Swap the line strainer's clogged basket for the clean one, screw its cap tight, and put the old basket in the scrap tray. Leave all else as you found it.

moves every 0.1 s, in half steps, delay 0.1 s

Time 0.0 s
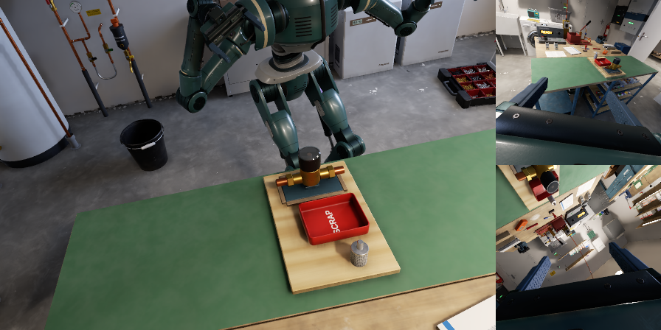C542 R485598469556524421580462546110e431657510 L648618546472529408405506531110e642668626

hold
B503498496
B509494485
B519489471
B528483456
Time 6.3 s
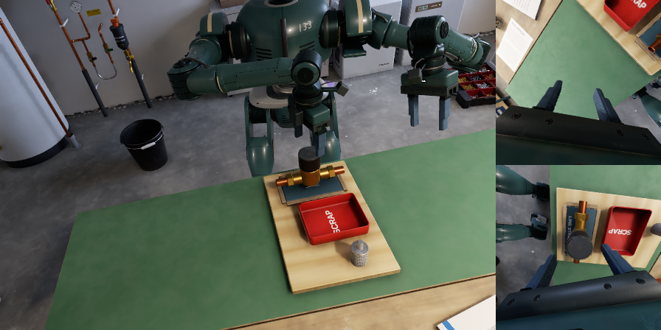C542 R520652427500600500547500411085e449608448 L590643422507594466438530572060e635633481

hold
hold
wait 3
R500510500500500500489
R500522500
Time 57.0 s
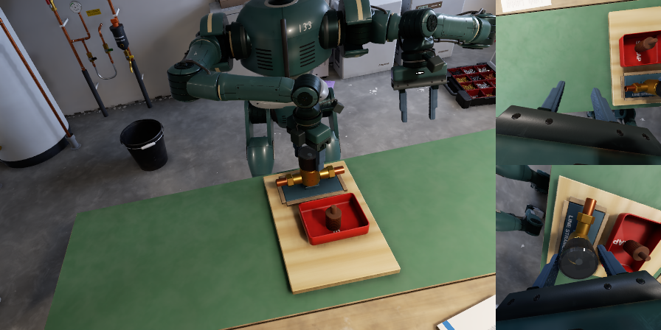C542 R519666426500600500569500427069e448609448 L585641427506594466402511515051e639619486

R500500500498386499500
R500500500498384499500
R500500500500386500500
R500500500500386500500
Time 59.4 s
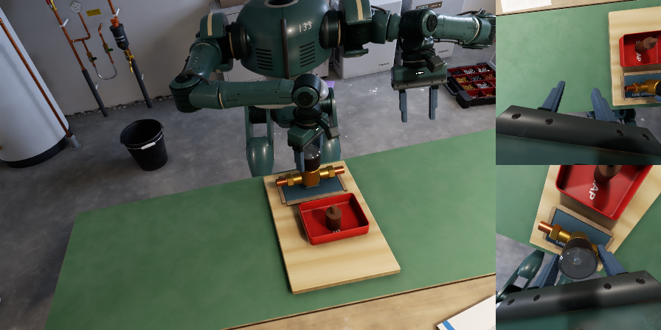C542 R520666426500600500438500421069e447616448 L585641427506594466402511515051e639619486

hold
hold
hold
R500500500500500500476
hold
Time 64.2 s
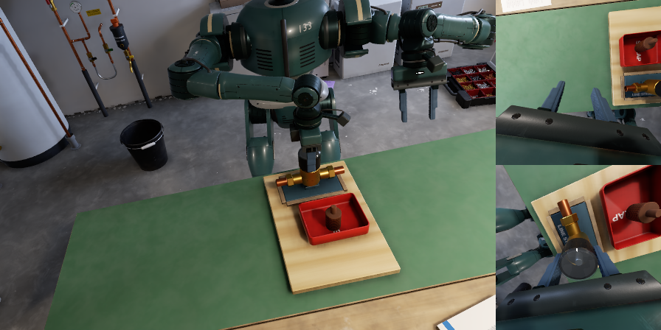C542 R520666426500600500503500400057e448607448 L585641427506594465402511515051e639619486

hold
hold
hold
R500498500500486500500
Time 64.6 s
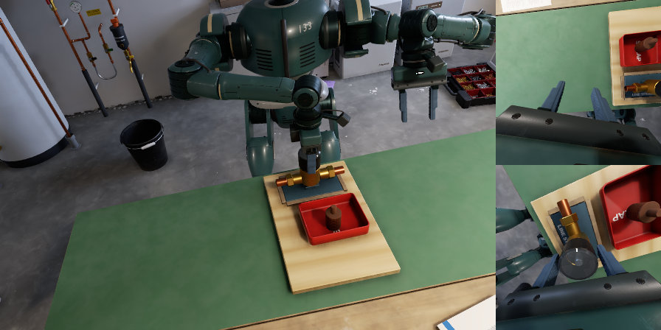C542 R520667426500600500503500400069e448607448 L585641427506594466402511515051e639619486

R500498500501464498500
R500500500501436498500
R500500500498410499500
R500500500498392499500
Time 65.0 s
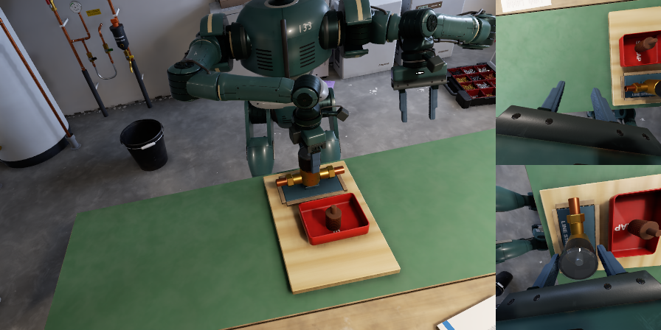C542 R520667426501600500535500406069e448608448 L585641427506594466402511515051e639619486

R500500500500386500500
R500500500500384500500
R500500500500386500500
R500500500500386500500e500498500
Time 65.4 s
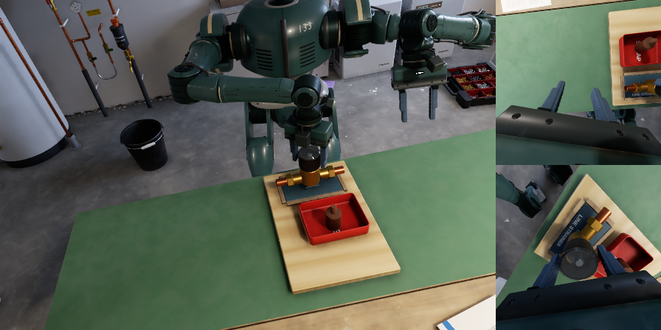C542 R520666426500600500592500461069e448610448 L585641427506594466402511515051e639619486

R500500500500386500500
R500500500498386499500
R500502500500384500500
R500500500500384500500
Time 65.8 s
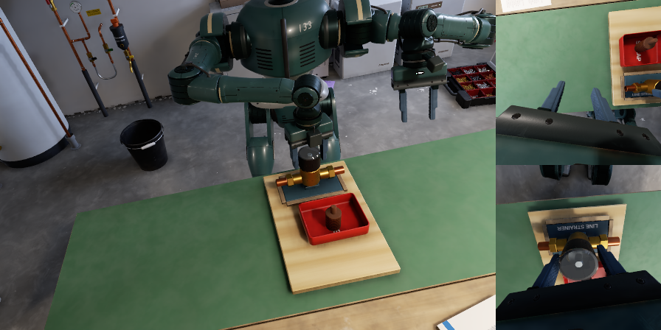C542 R520667427500600500591500540069e448611448 L585641427506594466402511515051e639619486

R502500501501386498500
R500500500501386498500
R500500500500384500500
R500500500498384499500
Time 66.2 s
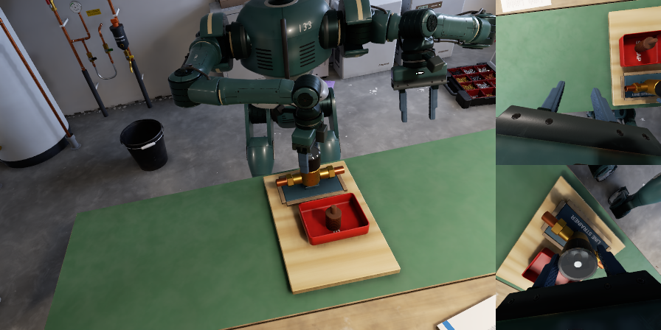C542 R520667426500600500533500594069e447612448 L585641427506594466402511515051e639619486

R500500500498386499500
R498500499500386500500
R500500500500384500500
R502500501500384500500
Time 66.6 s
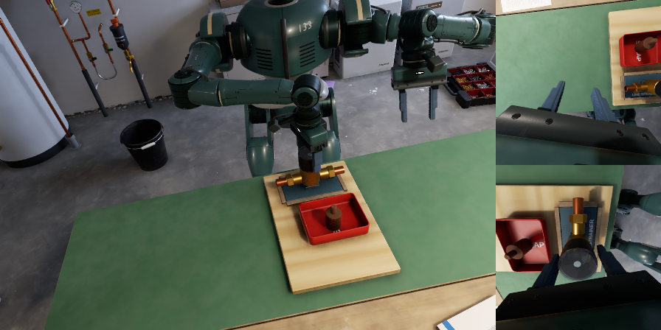C542 R520666426500600500453500588069e447613448 L585641427506594466402511515051e639619486

R500500500500386500500
R500500500500386500500
R500500500500386500500
R500500500500384500500
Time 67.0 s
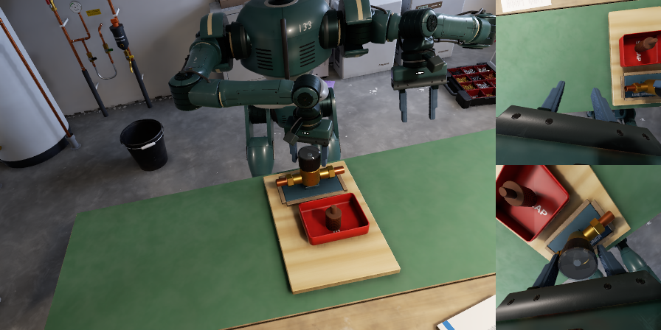C542 R520667426500600500404500526069e447615448 L585641427506594466402511515051e639619486

R500500500500384500500
R500500500500386500500
R500500500500384500500
R500500500500396500500
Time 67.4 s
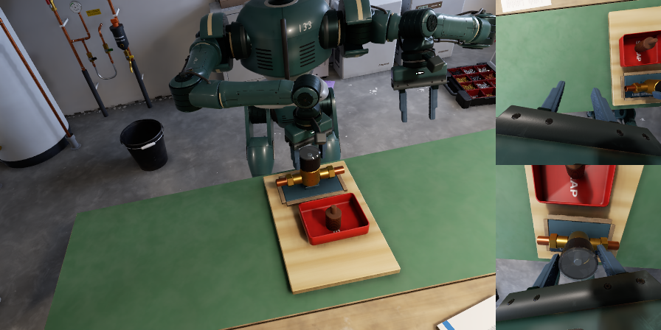C542 R520667427500600500410500456069e447615448 L585641427506594466402511515051e639619486

R500500500500418500500
R500500500500448500500
hold
R500500500500494500500
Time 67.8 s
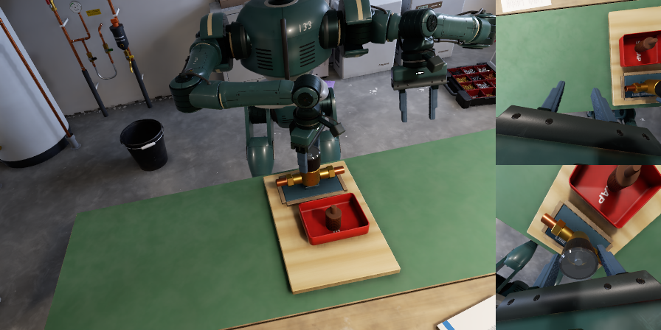C542 R520666427500600500451500413069e447616448 L585641427506594466402511515051e639619486

hold
hold
R501500498500502500476
hold
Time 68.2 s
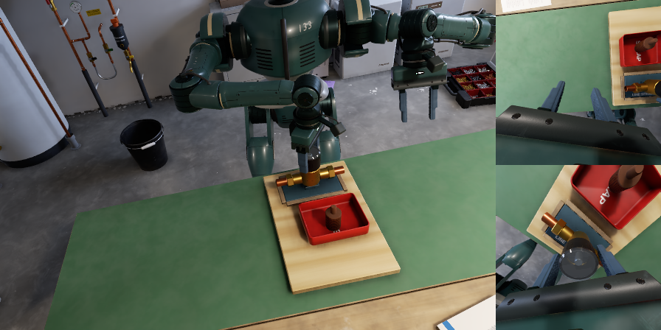C542 R520666427500600500453500412069e447616448 L585641427506594466402511515051e639619486

hold
hold
hold
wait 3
R500500500500512500500
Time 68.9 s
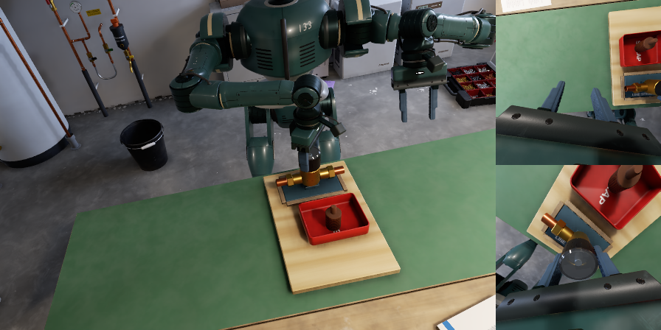C542 R520666426500600500452500412057e448616447 L585641427506594466402511515051e639619486

R500500500500534500500
R500500500500562500500
R500500500500590500500
R500500500500608500500
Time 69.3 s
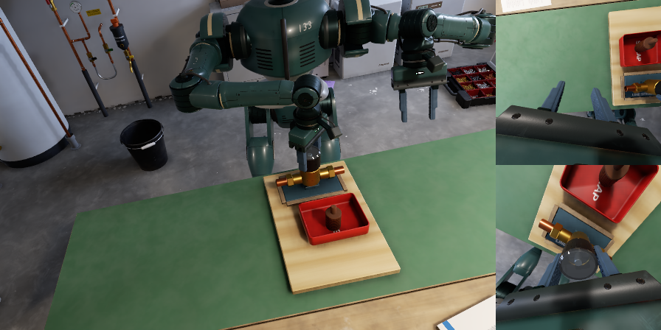C542 R520667426500600500433500425057e448616447 L585641427506594466402511515051e639619486

R500500500500614500500
R500500500500614500500
R500500500500616500500
R500500500500614500500
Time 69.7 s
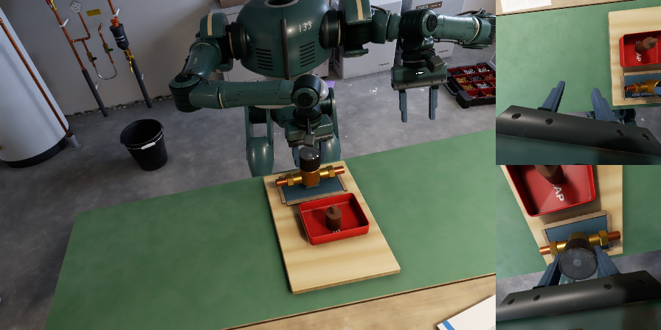C542 R520667426501600500400501495057e447616448 L585641427506594466402511515051e639619486

R502500501500616500500e504490499
R502500501502616501500
R502500501502614501500
R502500501502614501500
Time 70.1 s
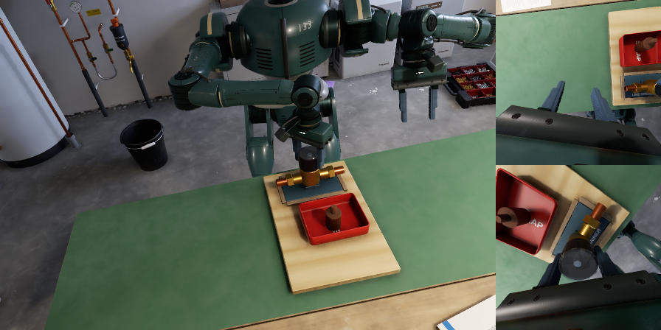C542 R520667426501600500428501570057e447614448 L585641427506594465402511515051e639618486

R502500501502614501500
R502500501502616501500
R503500499502616501500
R503500499502614501500
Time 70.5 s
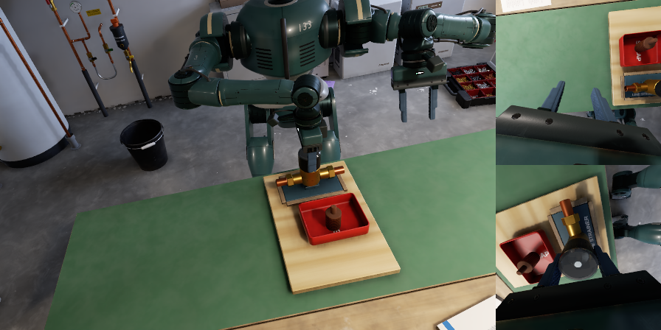C542 R520667426500600499502501600057e447613448 L585641427506594466402511515051e639618486

R503500499503614499500
R501500498503616499500
R501500498503616499500e502488501
R501500498501616498500
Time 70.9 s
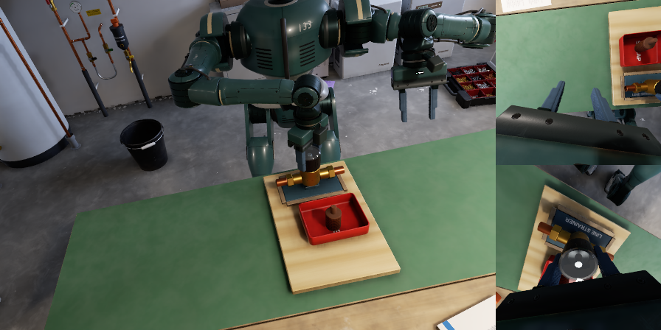C542 R520667426500600499574500567057e448613448 L585641428506594465402511515051e639618486

R501500498501616498500
R501500498501614498500
R501500498501616498500
R501500498501616498500
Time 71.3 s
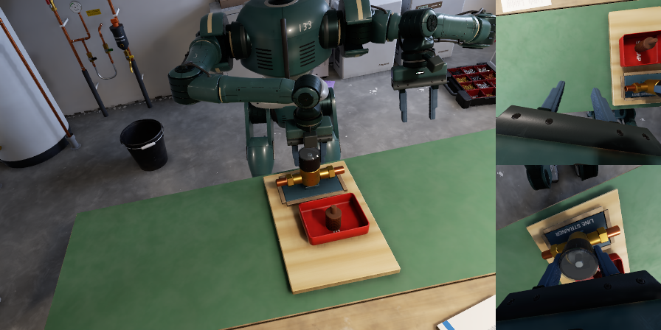C542 R520667426500600500600500491057e448610448 L585641427506594465402511515051e639619486

R499500497501616498500
R499500497501616498500
R498500499501616498500
R498500499500604500500
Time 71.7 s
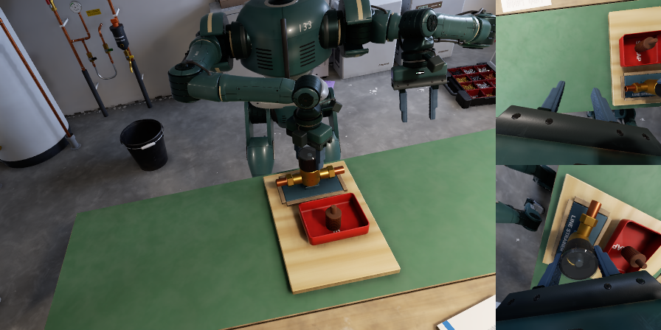C542 R520667426500600500562500421057e448609448 L586641427506594465402511515051e639619486

R498500499500580500500
R498500499500552500500 L500500500
R498500499500524500500
hold
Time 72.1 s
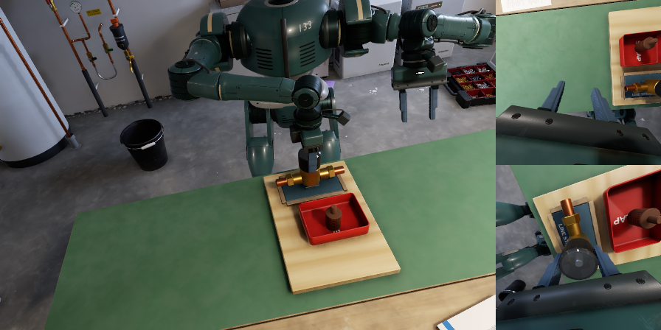C542 R520667426500600500507500400057e448608448 L585641427506594466402511515051e639619486

hold
R498500499500500500512
hold
hold
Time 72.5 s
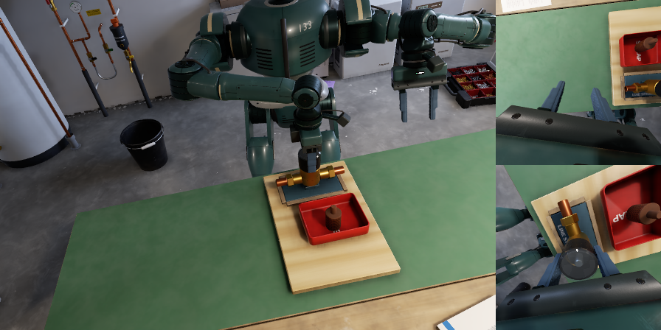C542 R520667426500600500504500400061e448608448 L586641427506594466402511515051e639619486

hold
R500500500500496500500
R500500500500478500500
R500500500500454500500
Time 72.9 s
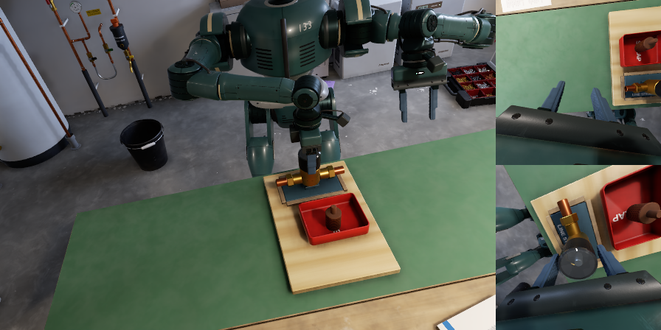C542 R520667426500600500504500400069e448608448 L585641427506594466402511515051e639619486

R500500500500426500500
R500500500500404500500
R500500500501394498500
R501500498501390498500
